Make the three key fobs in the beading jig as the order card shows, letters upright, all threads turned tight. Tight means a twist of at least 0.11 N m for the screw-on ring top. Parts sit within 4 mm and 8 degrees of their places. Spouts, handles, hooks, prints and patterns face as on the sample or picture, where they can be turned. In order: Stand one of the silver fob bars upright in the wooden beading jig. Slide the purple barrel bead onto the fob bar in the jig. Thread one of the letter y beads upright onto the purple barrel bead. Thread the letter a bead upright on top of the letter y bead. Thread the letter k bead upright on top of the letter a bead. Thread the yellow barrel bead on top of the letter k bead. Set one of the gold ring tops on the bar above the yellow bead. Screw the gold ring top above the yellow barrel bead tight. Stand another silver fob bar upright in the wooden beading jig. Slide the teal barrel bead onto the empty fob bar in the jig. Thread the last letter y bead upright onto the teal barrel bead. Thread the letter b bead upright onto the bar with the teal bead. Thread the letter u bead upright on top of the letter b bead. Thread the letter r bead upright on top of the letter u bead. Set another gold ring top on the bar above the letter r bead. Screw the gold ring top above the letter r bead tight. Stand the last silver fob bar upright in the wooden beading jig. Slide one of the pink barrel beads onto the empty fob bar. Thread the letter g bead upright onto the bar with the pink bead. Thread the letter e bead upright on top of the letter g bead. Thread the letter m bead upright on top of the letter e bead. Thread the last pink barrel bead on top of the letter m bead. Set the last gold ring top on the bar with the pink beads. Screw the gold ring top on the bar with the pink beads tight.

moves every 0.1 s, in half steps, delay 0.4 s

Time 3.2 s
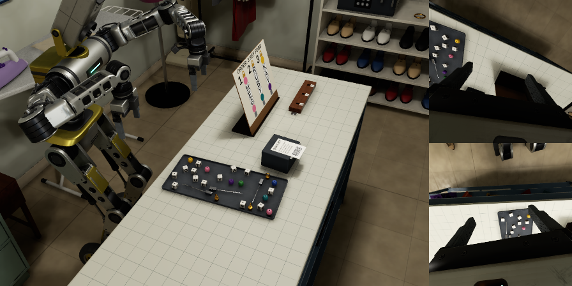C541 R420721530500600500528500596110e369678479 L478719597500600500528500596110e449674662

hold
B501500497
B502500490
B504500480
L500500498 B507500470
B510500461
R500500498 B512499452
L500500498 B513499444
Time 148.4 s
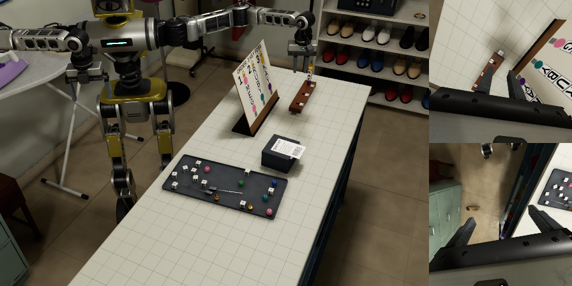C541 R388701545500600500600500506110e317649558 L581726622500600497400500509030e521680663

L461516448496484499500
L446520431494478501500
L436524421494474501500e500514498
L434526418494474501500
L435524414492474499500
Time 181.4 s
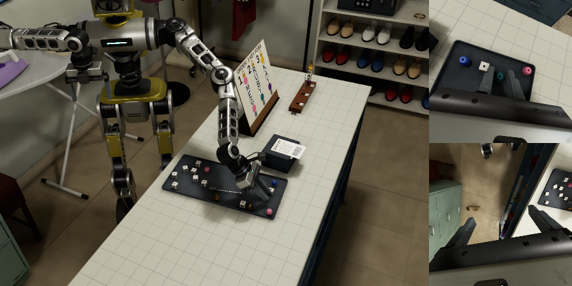C541 R388701545500600500600500506110e317648558 L538776496562577482472500404027e501702571

L500498500500500500485
hold
L500500500
hold
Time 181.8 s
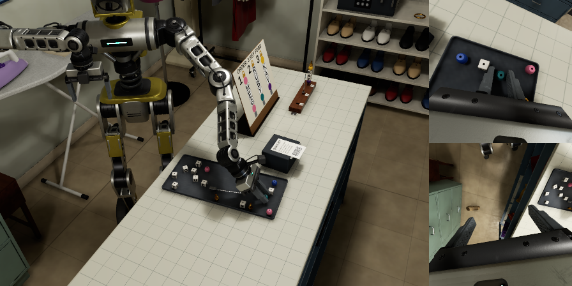C541 R388701545500600500600500506110e317648558 L538778496562577482472500404027e499704570

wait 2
L500484500
L502464502502498500500
L516440511503494505500
L532426524502488509500e545450521
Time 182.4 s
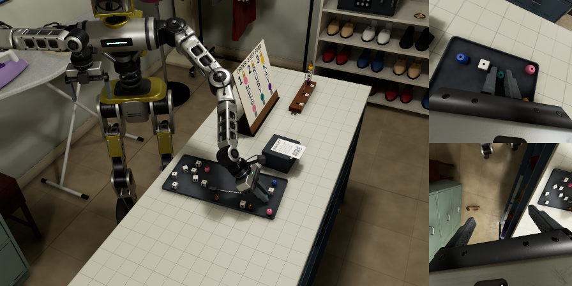C541 R388701545500600500600500506110e317648558 L538778496562577482472500404018e499704570

L549424540503480515500
L561434554505474519500
L567446564502472523500
L568456570502470523500
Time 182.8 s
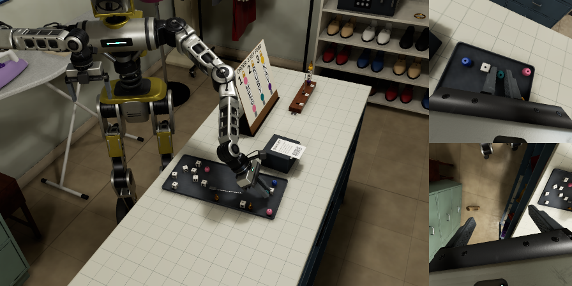C541 R388701545500600500600500506110e317648558 L539771497561578484474501403018e503699572

L567464576502470523500
L564472579500472520500
L563482585498472520500
L561490589499472518500
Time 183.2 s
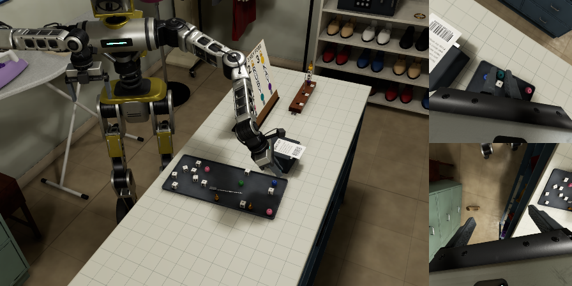C541 R388701545500600500600500506110e317648558 L551756508552585495491500400018e513690579

L556496592497472516500
L554498594497472514500
L551502597498474512500
L547504598498474510500
